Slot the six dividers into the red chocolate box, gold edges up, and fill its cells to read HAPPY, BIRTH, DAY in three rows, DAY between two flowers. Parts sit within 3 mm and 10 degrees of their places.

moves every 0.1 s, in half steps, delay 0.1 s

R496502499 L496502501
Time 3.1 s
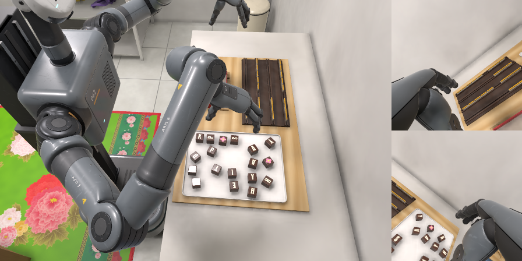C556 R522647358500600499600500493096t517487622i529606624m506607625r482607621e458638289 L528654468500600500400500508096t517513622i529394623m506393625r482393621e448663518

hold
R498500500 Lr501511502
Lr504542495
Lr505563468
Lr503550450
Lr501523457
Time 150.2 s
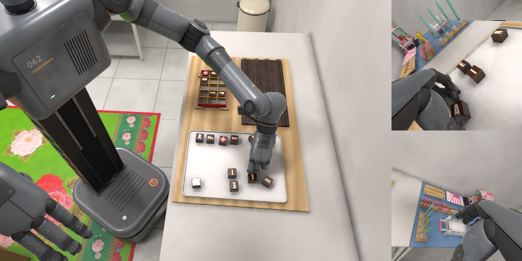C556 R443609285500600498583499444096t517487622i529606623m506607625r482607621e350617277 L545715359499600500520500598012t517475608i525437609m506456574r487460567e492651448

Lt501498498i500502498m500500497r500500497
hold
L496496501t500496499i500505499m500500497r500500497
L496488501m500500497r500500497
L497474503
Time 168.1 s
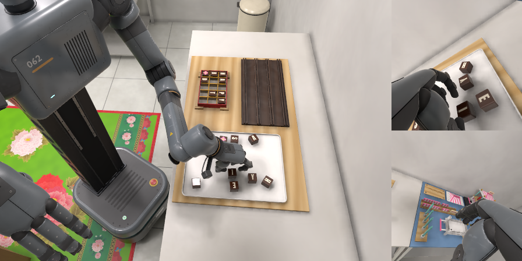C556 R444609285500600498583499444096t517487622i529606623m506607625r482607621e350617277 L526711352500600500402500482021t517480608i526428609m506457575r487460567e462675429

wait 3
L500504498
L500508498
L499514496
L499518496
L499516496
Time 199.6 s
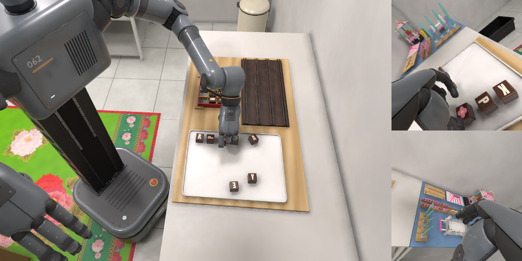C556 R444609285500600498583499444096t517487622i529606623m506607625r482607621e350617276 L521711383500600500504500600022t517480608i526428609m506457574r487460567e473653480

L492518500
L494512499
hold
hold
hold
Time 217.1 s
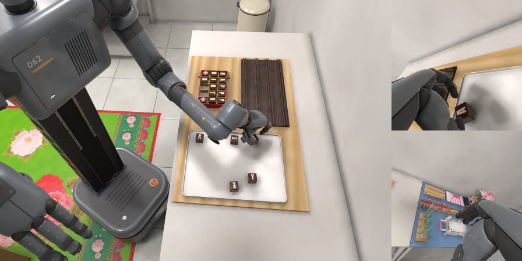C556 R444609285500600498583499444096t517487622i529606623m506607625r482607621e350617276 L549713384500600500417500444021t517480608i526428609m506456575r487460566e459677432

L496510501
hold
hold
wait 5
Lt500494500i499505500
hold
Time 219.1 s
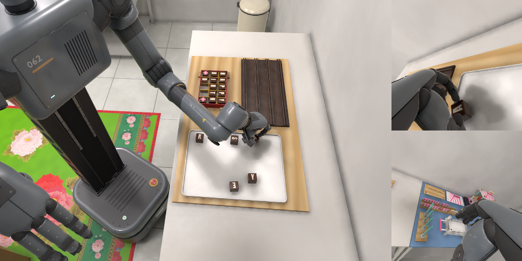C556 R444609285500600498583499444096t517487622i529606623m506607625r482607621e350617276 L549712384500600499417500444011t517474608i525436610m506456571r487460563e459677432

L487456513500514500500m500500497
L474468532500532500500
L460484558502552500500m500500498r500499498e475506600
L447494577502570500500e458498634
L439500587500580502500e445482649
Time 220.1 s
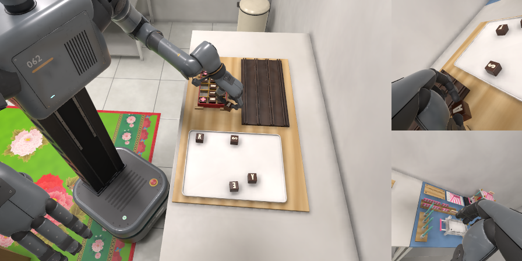C556 R443609285500600498583499444096t517487622i529606623m506607625r482607621e350617276 L525705421500600501416499555011t517474608i525436610m506456567r487459559e433660492

L438502590498584502500
L440502589498582502500e514370575
L445500584498578500500e518402543
L449502577500572500500e519444520
L458504560500556502500e522480505
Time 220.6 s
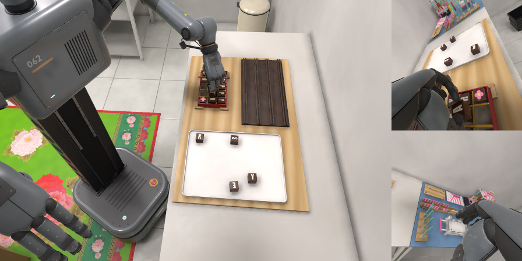C556 R443609285500600498583499444096t517487622i529606623m506607625r482607621e349617277 L510705443501600500475500597011t517474608i525436610m506456567r487459559e429630510

L472510539498534502500e524502499
L486514520498516502500
L494512510500506502500
L497506503
L496504501
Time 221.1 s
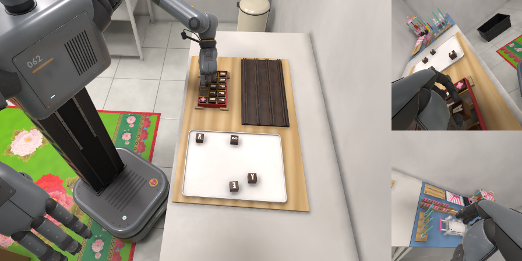C556 R444609285500600498583499444096t517487622i529606623m506607625r482607621e350617276 L506707449500600499493501600011t517474608i525436610m506456567r487459559e429629510

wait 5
L494502499
hold
hold
hold
L494506499498500500500
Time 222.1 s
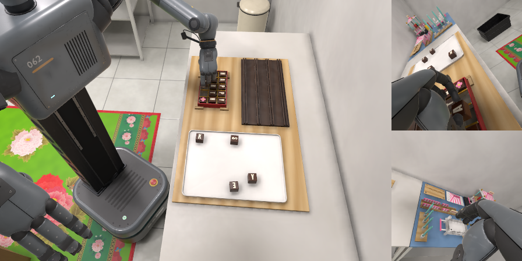C556 R443609285500600498583499444096t517487622i529606623m506607625r482607621e350617276 L506708449500600500492500600011t517474608i525436610m506456567r487459559e429629510

L494512501
L494520501496500501500
L494528501
L494524499i499505497
L494516499
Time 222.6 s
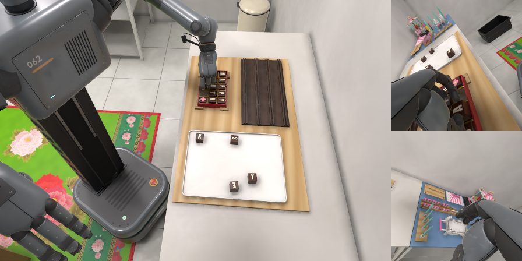C556 R444609285500600498583499444096t517487622i529606623m506607625r482607621e350617276 L506713449499600497492503600011t517474608i525436610m506456567r487459559e429632509

hold
hold
hold
Lt500499500i500503499
Lt500500499i500501500
Lt500501500i500499500
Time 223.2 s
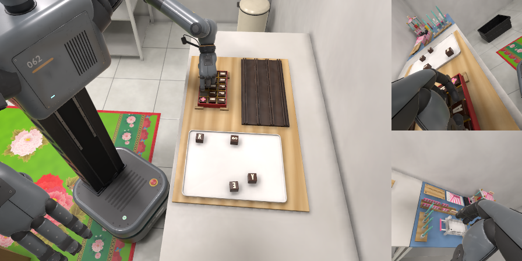C556 R443609285500600498583499444096t517487622i529606623m506607625r482607621e350617276 L506714449499600497492503600011t517474608i525436610m506456567r487459559e429632509

Lt500502500i500498500
L496496499t500503500i500497500
L496488499t500506500i501492500m500500503r500501503
L498478492500496500500t500504500m500500505r500501505
L502474481500492500500m500500506r500501505
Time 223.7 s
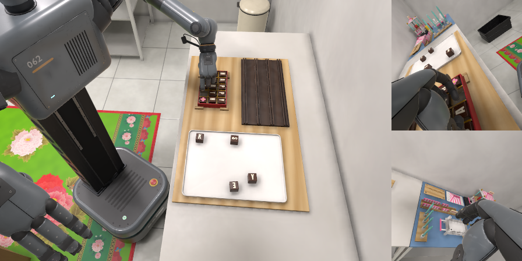C556 R444609285500600498583499444096t517487622i529606623m506607625r482607621e350617276 L506712449499600497492503600019t517479608i526430610m506456569r487459561e428631509

L510480455500480500500i500499499r500500504
L521492428502468500500
L529500410502458498500m500500501r500500502
L533502399502452498500m500500501
L534502394502450498500e549586454
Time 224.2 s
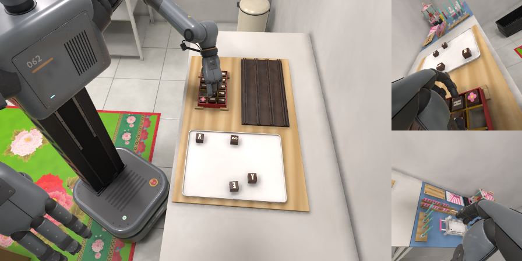C556 R444609285500600498583499444096t517487622i529606623m506607625r482607621e350617276 L512708432500600498465502594021t517480608i526428609m506456574r487460566e435636507

L534500392500450498500e541610434
L533502390500450498500e541616417
L533502390502452498500e546610402
L534502392502452498500
L534504392500452500500
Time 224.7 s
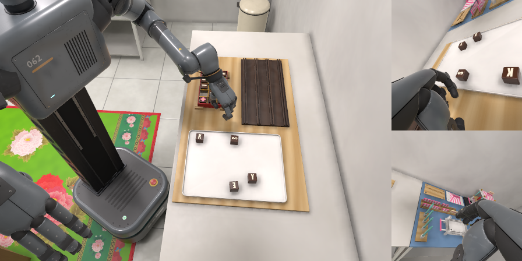C556 R443609285500600498583499444096t517487622i529606623m506607625r482607621e350617277 L523708403501600499427501569021t517480608i526428609m506456575r487460567e443665485

L532504393500450500500
L532502393502450498500
L534502392502452498500
L534502392500452500500
L534502392500452500500
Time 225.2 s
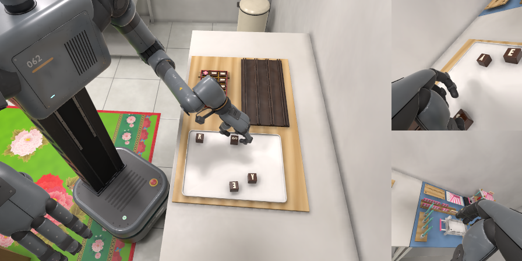C556 R443609285500600498583499444096t517487622i529606623m506607625r482607621e349617277 L534708372500600499403500524021t517480608i526428609m506456575r487460567e454678449

L532502395502452500500
L529502401500456500500e565468387
L524504415500462500500e574456418
L517510447500474498500e559462450
L509512475500486498500e536476478
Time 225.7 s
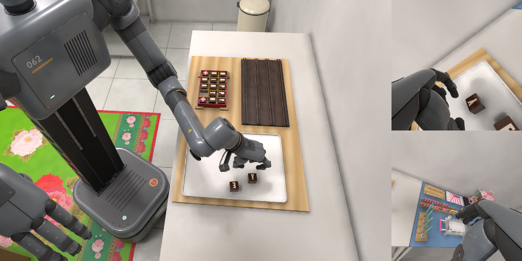C556 R443609284500600498583499444096t517487622i529606623m506607625r482607621e349617277 L541709349500600500401500490021t517480608i526428609m506456575r487460567e468672422

L503512493
L498508498
hold
hold
hold
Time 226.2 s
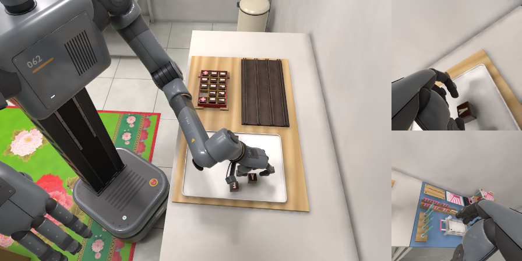C556 R443609285500600498583499444096t517487622i529606623m506607625r482607621e350617276 L542711347500600500401500486021t517480608i526428609m506456575r487460567e469671421

hold
L498504498
L497508497
L499512494
L499518496500502500500
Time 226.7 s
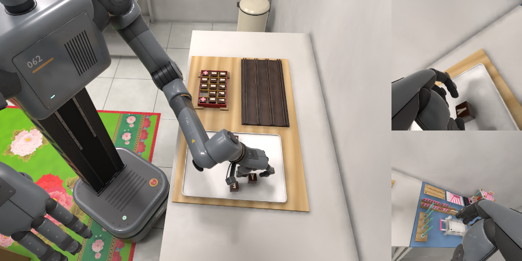C556 R443609285500600498583499444096t517487622i529606623m506607625r482607621e350617276 L543713346500600500401500486021t517480608i526428609m506456575r487460567e469671421

L498516498
L496510499
hold
L496502499
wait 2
Lt501497499i500503500
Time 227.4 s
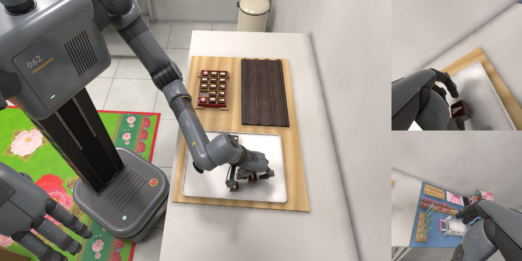C556 R443609285500600498583499444096t517487622i529606623m506607625r482607621e350617276 L543715346500600500401500487021t517480608i526428609m506456575r487460567e469671421

Lt500494499i499505500
Lt500495500
Lt500497500i500505500
Li499505500
Lt500499500i499505500
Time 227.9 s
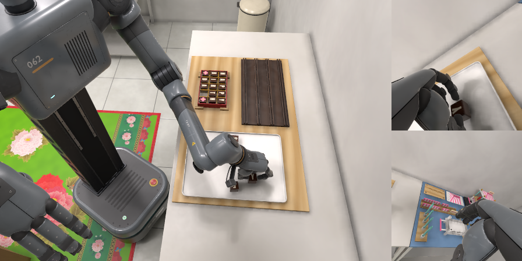C556 R443609285500600498583499444096t517487622i529606623m506607625r482607621e350617276 L543715346500600500401500487012t517475608i526436609m506456575r487460567e469671421

Lt500498500i499505500
Lt500500499i500501499
L496500501t501498498i500502498m500500497r500500497
L496494501
L498484500t501496499i500504499m500500497r500500497
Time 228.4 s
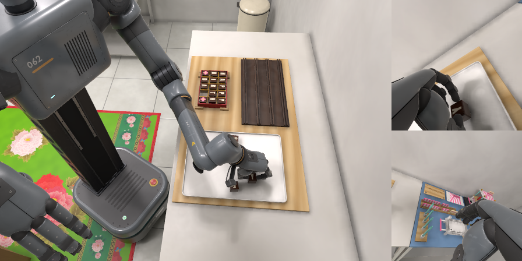C556 R444609285500600498583499444096t517487622i529606623m506607625r482607621e350617276 L543714346500600500401500487012t517474607i525436609m506456572r487460564e469671421

L496468501m500500497r500500497
L493456506500504500500
L485464526500514500500t500497499m500500497r500499497
L476478550500524500500
L467490575502536500500e492514604
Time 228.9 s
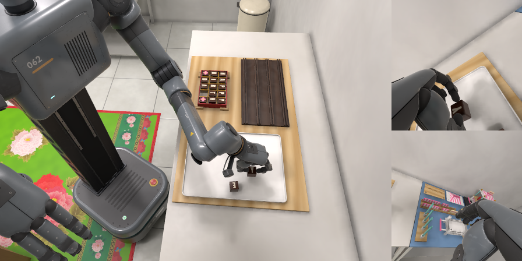C556 R443609284500600498583499444096t517487622i529606623m506607625r482607621e350617276 L540705354500600499400500500011t517474608i525436610m506456568r487459560e468673428

L461496593502546500500
L458500599500550500500
L457502600500550502500
L454502598502550502500
L454500598502550500500
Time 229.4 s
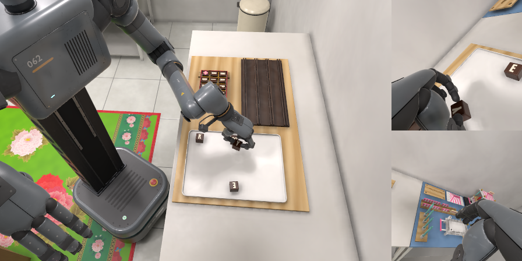C556 R444609285500600498583499444096t517487622i529606623m506607625r482607621e350617276 L530705378500600500408500540011t517474608i525436610m506456568r487459560e458673464

L457500600500550500500
L457502600500550502500
L457502600500550502500e482404615
L454502598502550502500
L454502598502550502500
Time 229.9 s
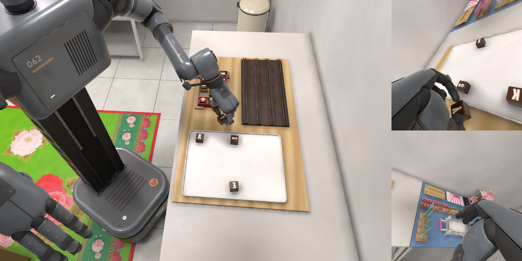C556 R444609285500600498583499444096t517487622i529606623m506607625r482607621e350617277 L519705406501600500437500578011t517474608i525436610m506456568r487459560e447651497

L456502598500550502500
L456502598500550502500e506366554
L456504598500550502500e503388534
L459506591502546502500
L466506577502538502500
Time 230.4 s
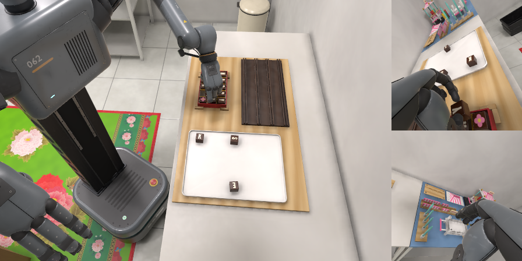C556 R443609285500600498583499444096t517487622i529606623m506607625r482607621e349617277 L508705432501600500478500598011t517474608i525436610m506456568r487459560e441620511

L475510553500526502500
L484514530500514502500
L493514514
L497510505
hold
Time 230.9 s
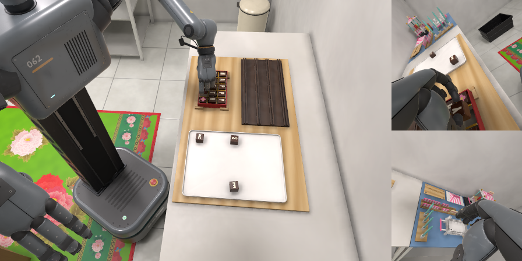C556 R444609285500600498583499444096t517487622i529606623m506607625r482607621e349617277 L505708439500600500491500600011t517474608i525436610m506456568r487459560e438619512

hold
hold
L494506501500500500500
L494512501498500500500
L494522501
L494528501
